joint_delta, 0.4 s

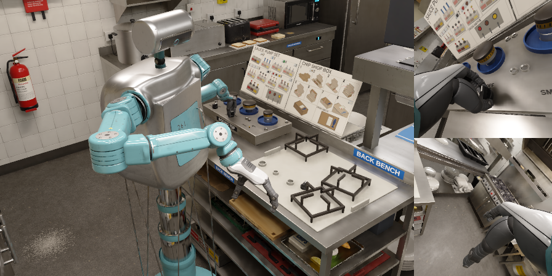R joints 106 63 -104 114 -115 65 -121, 491 -283 319, 0 0 -100, 100 0 0, 96, tips 15 -12 123, 21 106 124, 4 106 125. L joints -40 10 72 106 22 -66 35, -17 676 90, 0 1 -100, 2 -100 -1, 25, tips 15 -27 124, 21 -68 125, 4 -66 125. Torso joints 492. Base. Camera 817 -1127 1006, -43 77 -47, 89 46 -5

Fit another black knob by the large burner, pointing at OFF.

R500499500500500501501500 L505498495489495512498485t500497500i500502500m500501500
